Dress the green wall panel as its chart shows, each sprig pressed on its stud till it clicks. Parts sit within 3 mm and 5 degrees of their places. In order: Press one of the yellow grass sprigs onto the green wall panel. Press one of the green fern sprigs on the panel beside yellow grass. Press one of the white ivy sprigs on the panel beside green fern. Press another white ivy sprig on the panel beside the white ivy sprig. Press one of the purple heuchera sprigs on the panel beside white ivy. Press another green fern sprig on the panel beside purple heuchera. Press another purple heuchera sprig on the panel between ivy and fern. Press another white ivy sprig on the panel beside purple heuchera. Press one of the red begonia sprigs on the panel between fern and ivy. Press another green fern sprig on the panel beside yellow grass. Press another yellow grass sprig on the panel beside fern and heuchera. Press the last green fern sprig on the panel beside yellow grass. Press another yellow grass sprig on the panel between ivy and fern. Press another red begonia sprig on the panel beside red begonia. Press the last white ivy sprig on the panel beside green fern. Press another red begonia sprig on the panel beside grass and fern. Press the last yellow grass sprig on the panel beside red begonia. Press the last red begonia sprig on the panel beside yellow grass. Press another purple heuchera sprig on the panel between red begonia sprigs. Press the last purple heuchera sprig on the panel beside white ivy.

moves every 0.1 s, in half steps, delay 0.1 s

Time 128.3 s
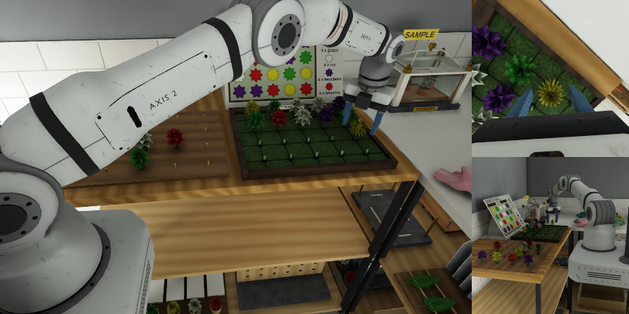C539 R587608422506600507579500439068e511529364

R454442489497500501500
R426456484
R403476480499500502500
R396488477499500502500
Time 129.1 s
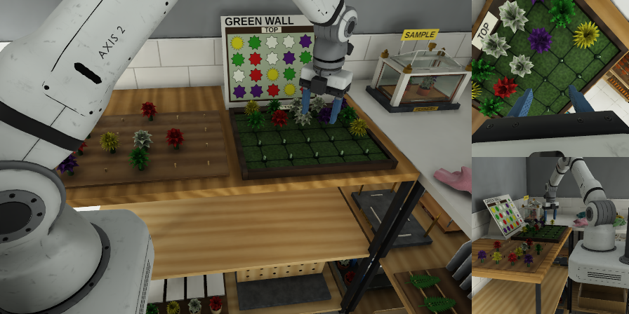C539 R549597413505600505579499438068e488490356

R394498476
R393500478
R391500477
R394500476496500503500
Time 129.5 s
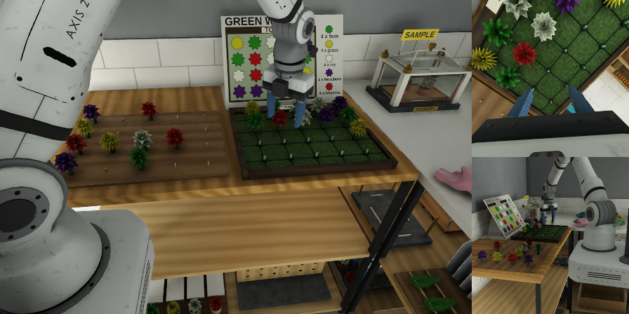C539 R528597408504600504579500438068e478481353

R396500477
R395500478498500504500
R393498478
R393498478
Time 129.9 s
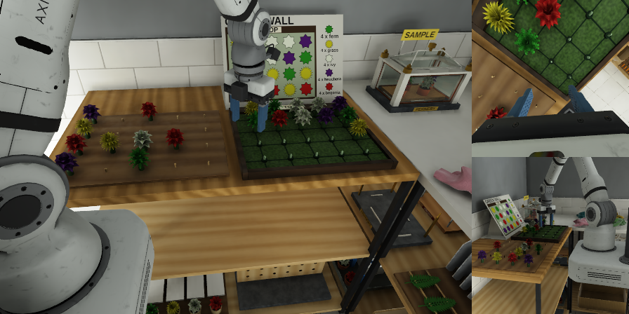C539 R502597402503600503579500438068e463471348

R393500478498500504500
R394500476
R394500476
R393498478497500501500
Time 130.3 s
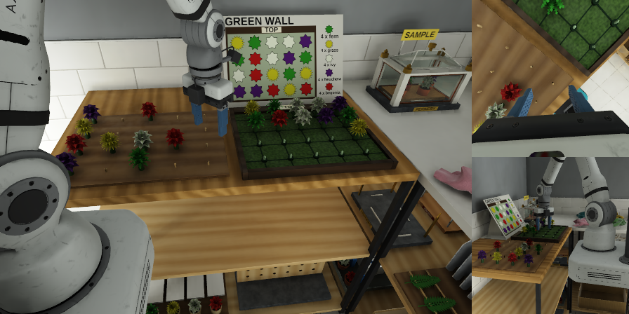C539 R482597398502600502579500438068e454467344

R393500478496500503500
R393504478
R396508477498500504500
R406514479
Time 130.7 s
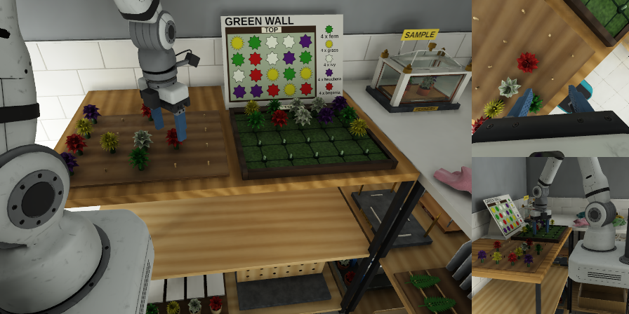C539 R456598391501600500579499438068e442463339

R421520484
R439520488
R457518493
R477510498
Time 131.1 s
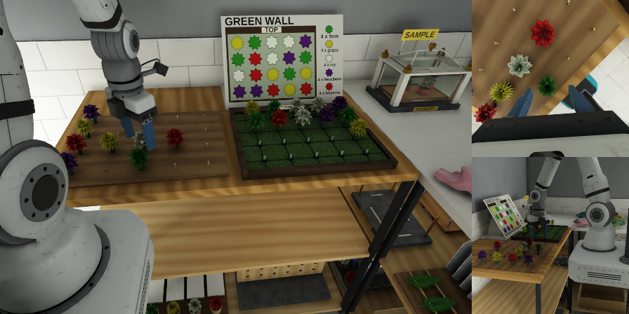C539 R442602388501600500579499438068e437463340

hold
hold
hold
R500522500
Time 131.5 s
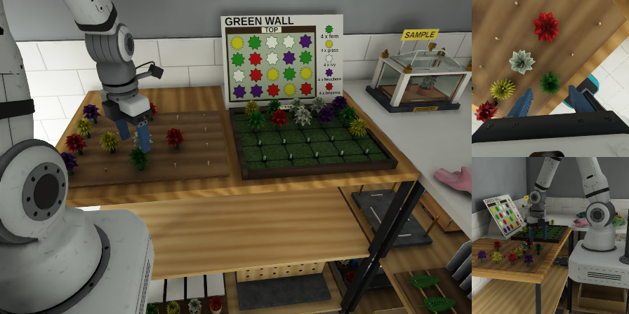C539 R441602388500600500579500438068e437464341

R500544500
R500554500
R500550500500500500492
R501538498
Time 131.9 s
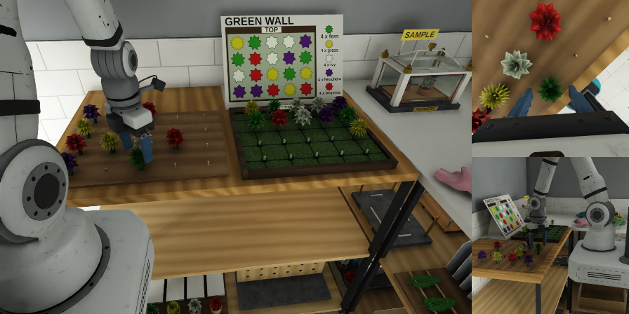C539 R441611388500600500579500438068e438467349

R500524500
hold
hold
hold
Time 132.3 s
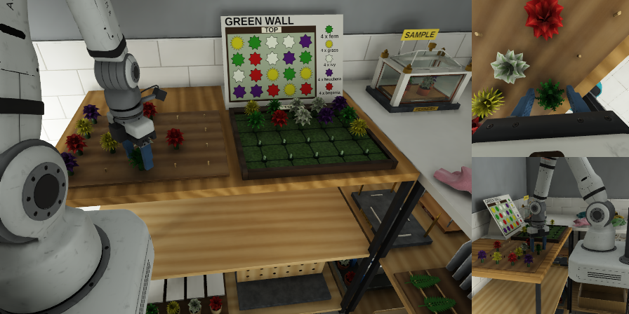C539 R441616388500600500579500438060e438470355

R500500500500500500480
hold
hold
hold
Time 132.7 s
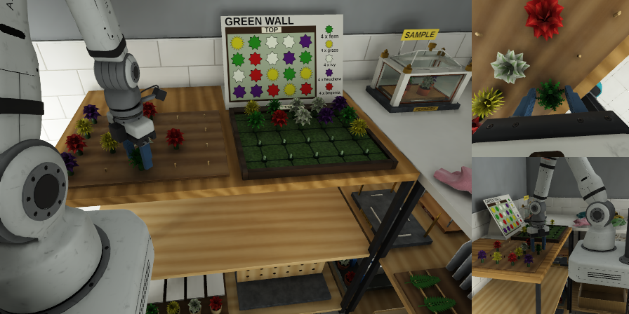C539 R441616388500600500579500438052e438470355

hold
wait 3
R500480500
R502460501
R509440500
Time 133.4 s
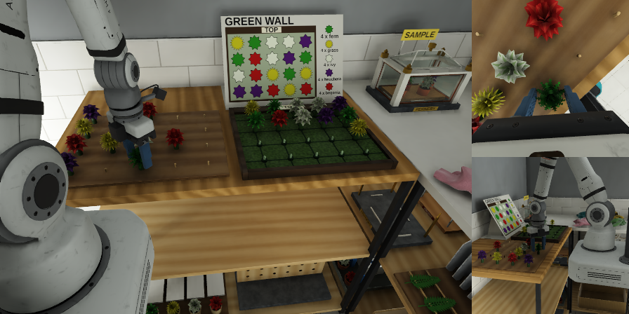C539 R441614388500600500579500438052e438469354

R519426502
R542420509
R565426513
R585450521
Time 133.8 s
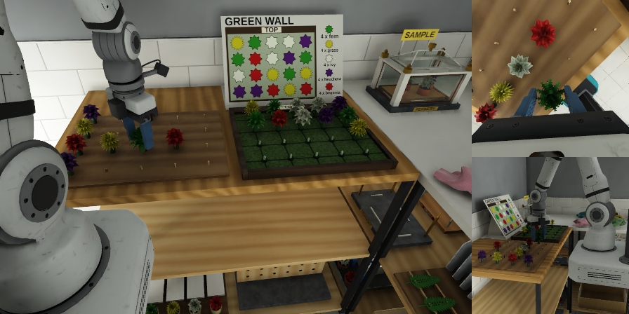C539 R446599389500600500579500438052e438463338

R600474523
R608490525
R610498526
R610502526
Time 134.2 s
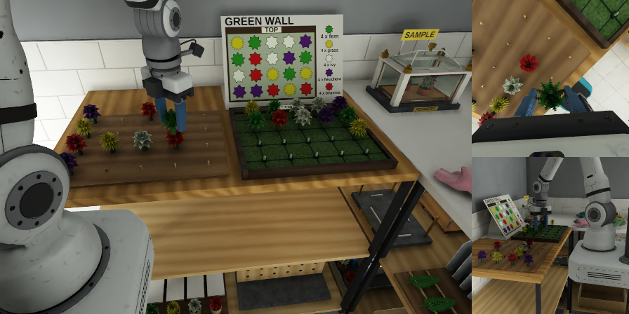C539 R466591394499600500579501438052e445463337

R610502526
R610502526
R610502524
R608504525
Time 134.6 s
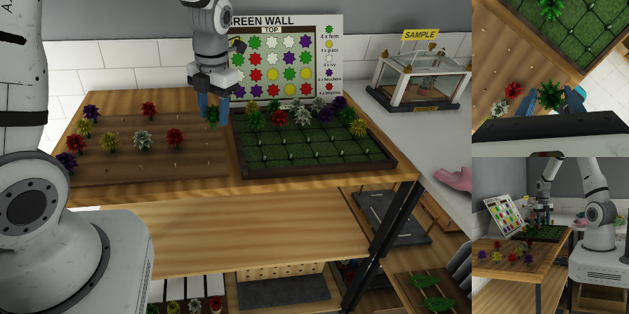C539 R493591401499600500579501438052e459469345

R608502525
R610502526
R610502526
R608502525
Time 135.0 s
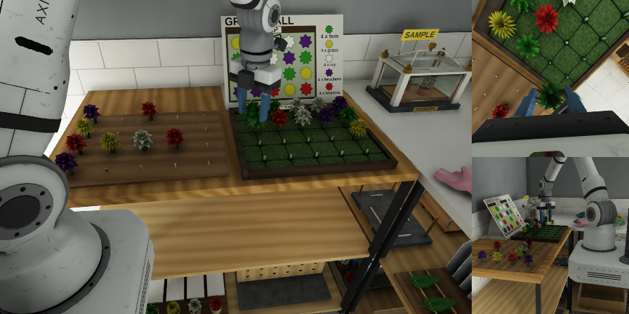C539 R513591406499600500579501438052e468474350

R606500524
R608500525
R608502525
R608502525
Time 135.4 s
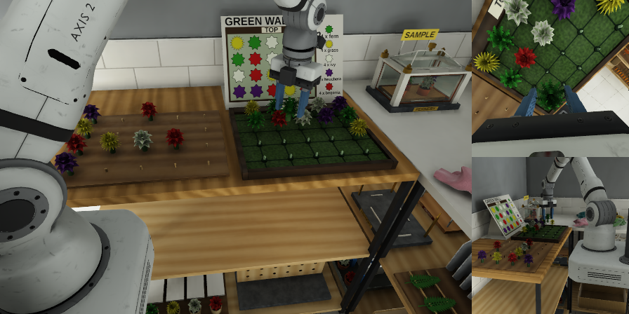C539 R537591412499600500579501438052e482484355

R606502524
R594510521
R580520518
R559524515
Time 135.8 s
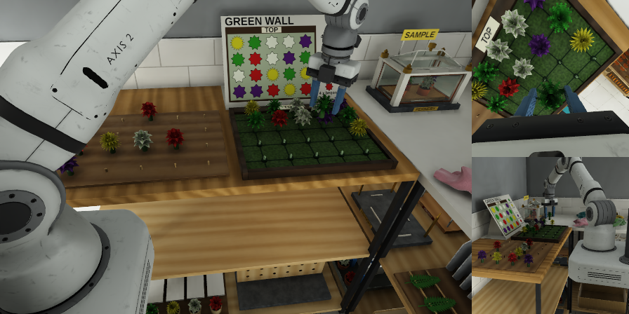C539 R559592417499600500579501438052e495499360

R541522511
R522512504
hold
hold
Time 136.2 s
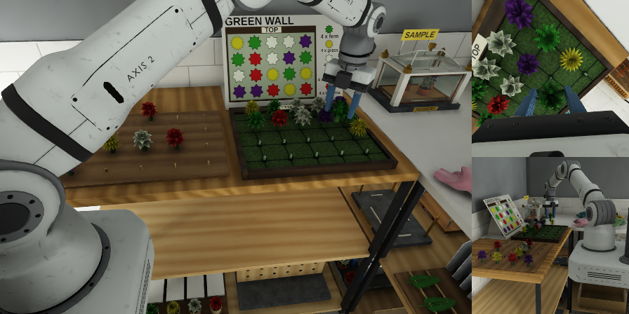C539 R569597419500600500579500438052e501510363

hold
R499526502
R501550503
R501556503
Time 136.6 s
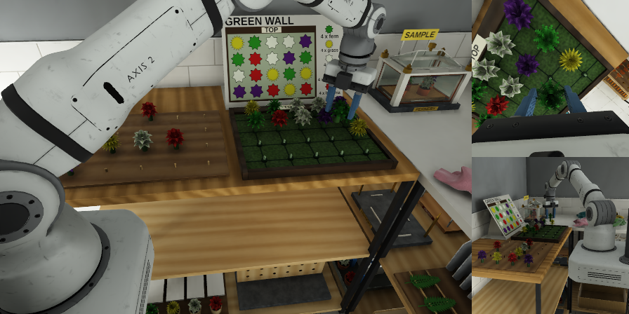C539 R569599419500600500579500438052e502510363

R500544500
R498530499
R501524498
R500530500
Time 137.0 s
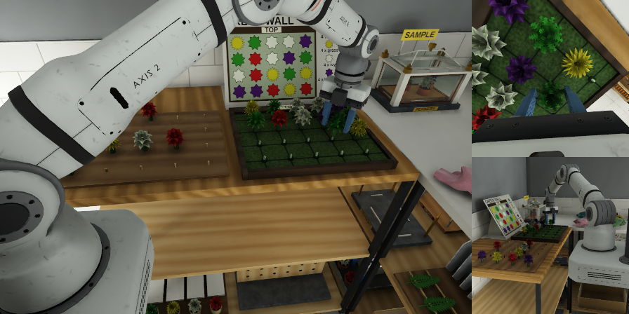C539 R569609420500600500579500438052e504515365

R500536500
R500524500
R499520502
R499508502
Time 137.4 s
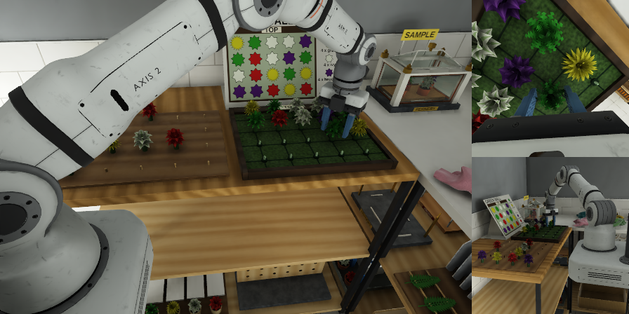C539 R569612419501600500579500438052e504516365

R499496502
R499494502
R499492502
hold
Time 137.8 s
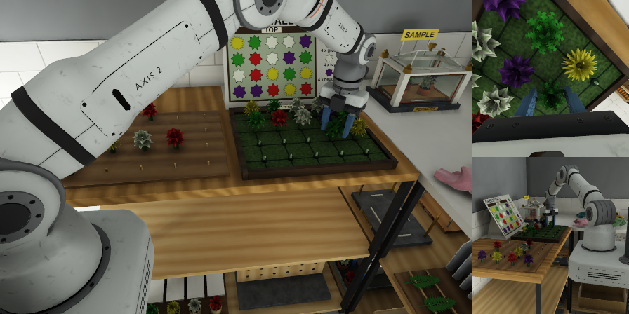C539 R569612419500600500579499438052e504516365

hold
R499492502502500501516
hold
hold
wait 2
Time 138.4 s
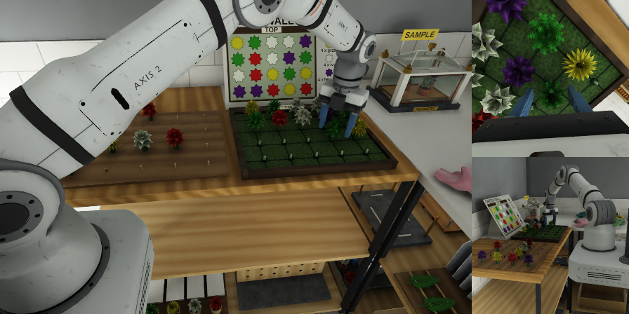C539 R569611420500600500579500438068e504515365

hold
hold
hold
R500476500
R496452498
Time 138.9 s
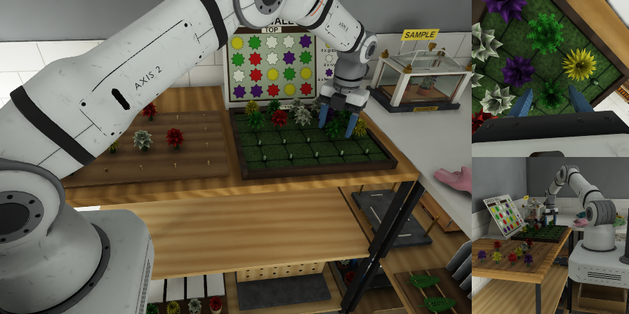C539 R569609420500600500579500438068e503515364

R475440497
R449444495
R420458495
R400476492
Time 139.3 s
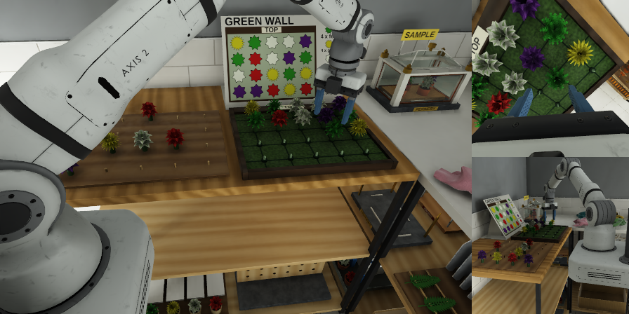C539 R559598419500600501579500438068e495501362

R392490490
R391496492
R391500492
R389500491
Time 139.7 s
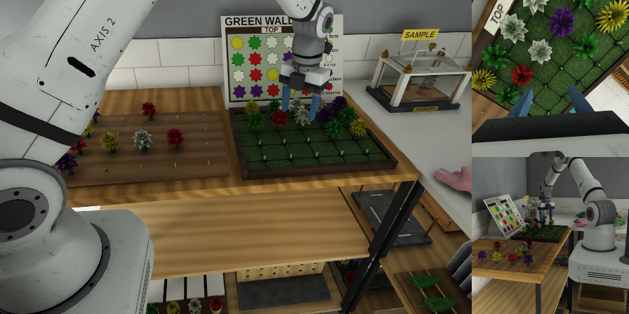C539 R535597416501600500579500438068e482487359

R390498489
R390498489
R389500491
R389500491
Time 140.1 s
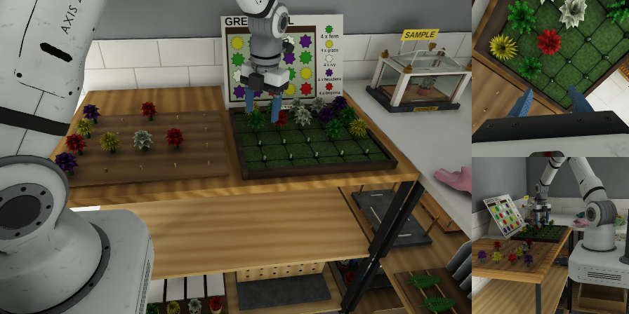C539 R511597414501600500579500438068e469478356

R389498491
R391498492
R391500492
R389500491
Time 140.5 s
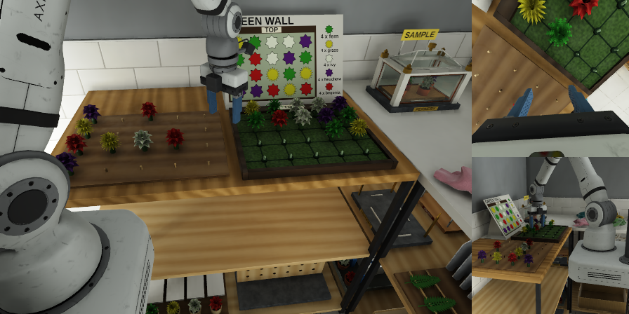C539 R490597412501600500579499438068e460473354

R389500491
R389500491
R391500492
R389498491
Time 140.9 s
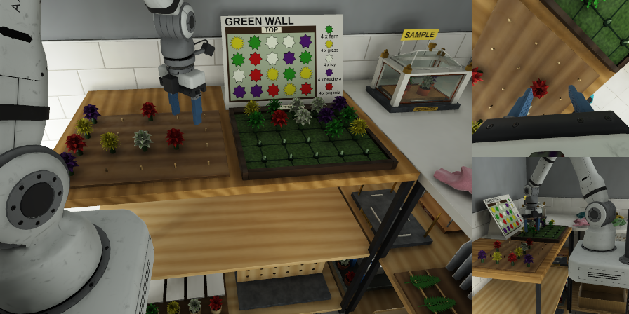C539 R463597409501600500579499438068e446468350

R389498491
R389500491
R391504492
R391508492
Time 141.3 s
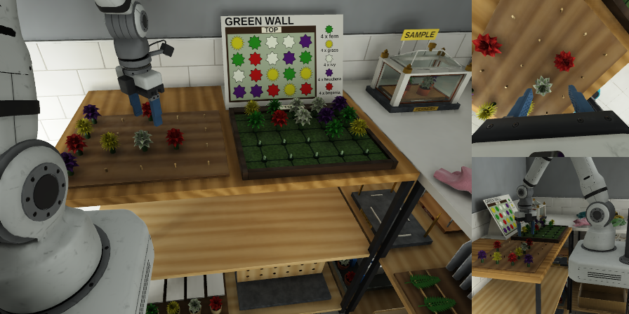C539 R442597407501600500579499438068e438467348

R401514493500500504500
R416520495
R437520497
R454518498
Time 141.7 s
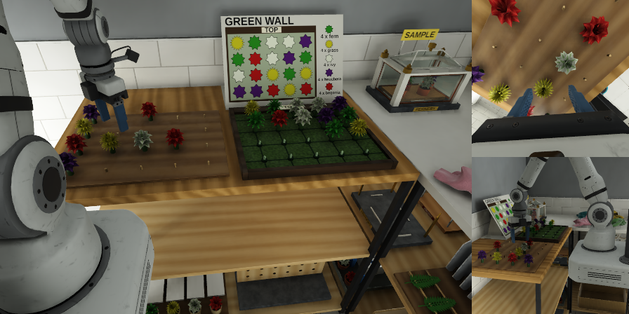C539 R422600405500600500579500438068e429467349

R476510499
hold
hold
hold
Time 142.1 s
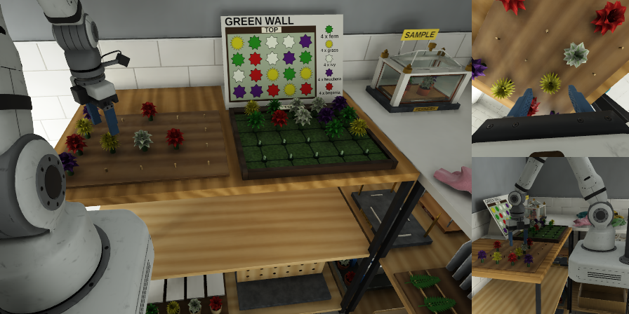C539 R418602405500600500579500438068e426468351

R500522500
R498544499
R500554500
R500550500500500500492
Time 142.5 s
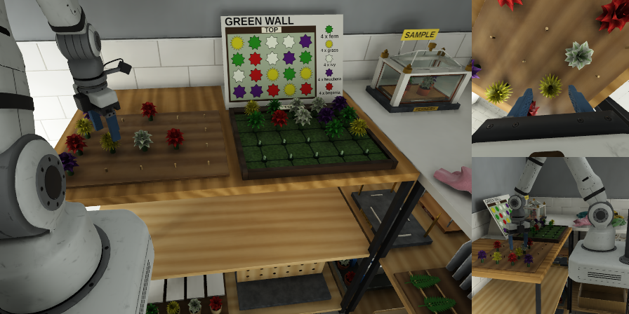C539 R418608405500600500579500438068e426470355

R501536498
R501522498
R501510498
hold
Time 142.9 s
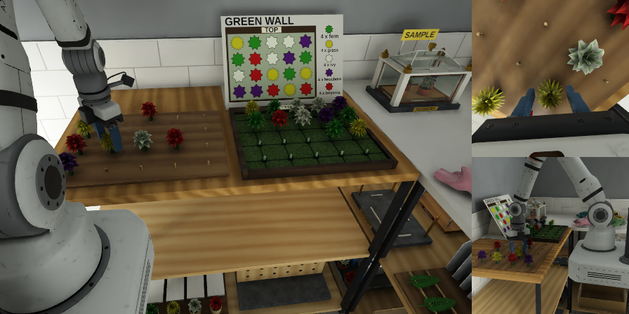C539 R418615405500600500579500438060e425474362

hold
R500498500500500500481
hold
R500500500
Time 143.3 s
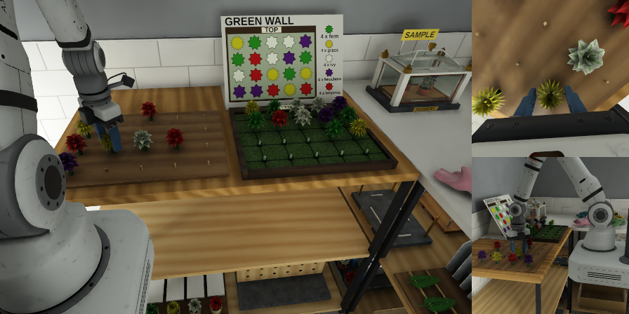C539 R418615405500600500579500438052e425475362

hold
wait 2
R500480500
R500458500
R509438500
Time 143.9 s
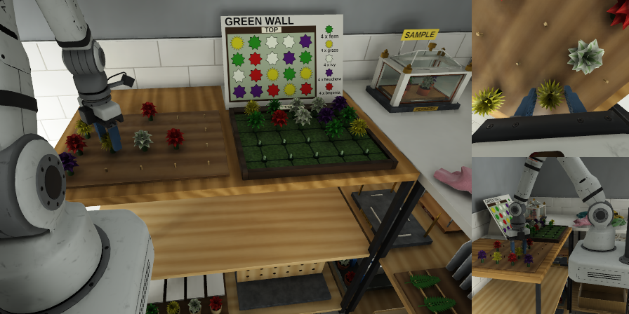C539 R418613405500600500579500438052e425472359

R521426501
R545422504
R569426504
R591448508
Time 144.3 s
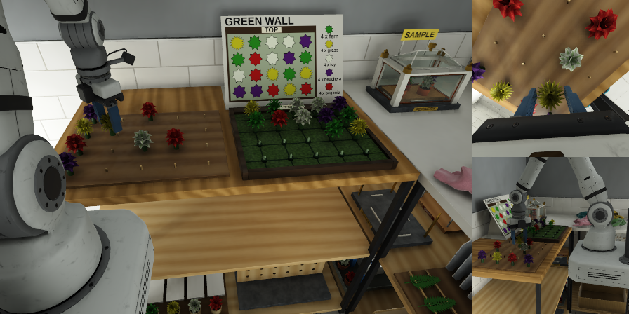C539 R423599405499600500579501438052e429467349

R607474509499500497500
R613492510
R613500510
R614502508
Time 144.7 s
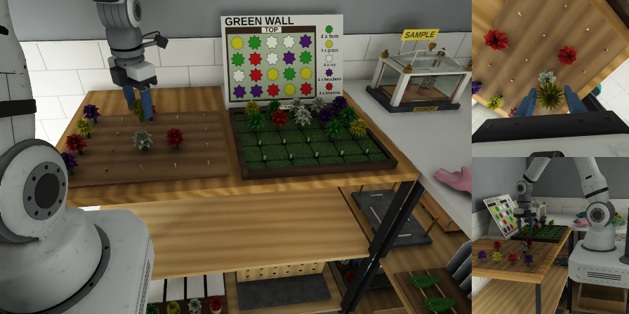C539 R444591407499600500579500438052e438465344

R616502509
R616502509
R614502508
R614502508
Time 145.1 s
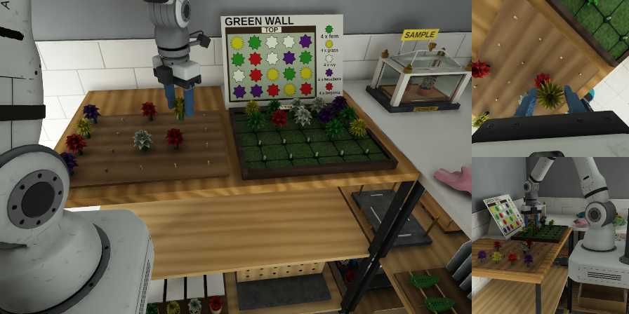C539 R472592410499600500579501438052e450468348

R613502510
R615502511
R616502509
R614502508
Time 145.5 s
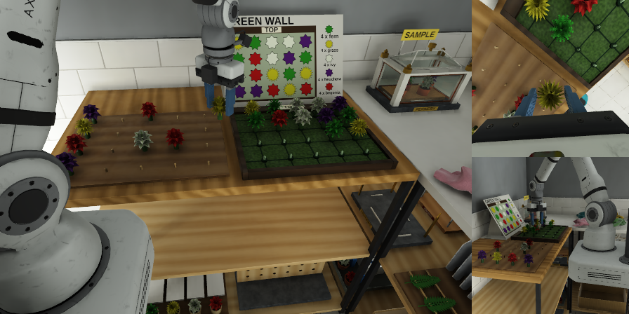C539 R493592412499600500579501438052e459472351

R613502510
R613500510
R614500508
R612502507
